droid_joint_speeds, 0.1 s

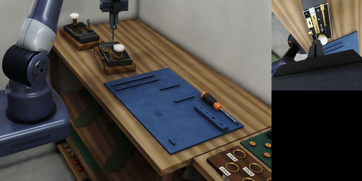R joints -32 38 67 0 75 -48, 500 275 194, 0 -1 -100, 99 -17 0, 4. Torso joints 526. Base. Camera -147 -972 755, 45 72 -53, 87 -50 7

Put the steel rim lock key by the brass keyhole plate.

[-0.25, 0.26, -0.05, 0.00, -0.22, 0.29, 1.00, 0.000, 0.000, 0.000, 0.00]
